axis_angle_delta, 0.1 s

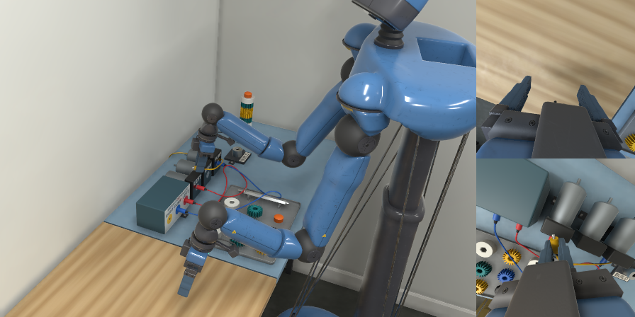R 577 -138 982, 17 2 -98, 43 -90 6, 14. L 459 406 966, 23 12 -97, 1 -99 -12, 94. Base. Camera 181 1439 2012, 14 -84 -52, -98 -20 7

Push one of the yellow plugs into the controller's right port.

right position: -0.5 5.5 0.0; rotation: 0.33 0.10 -0.94 7.5; gripper: 0.0
left position: 0.0 0.0 0.0
base: 0.0 0.0 0.0
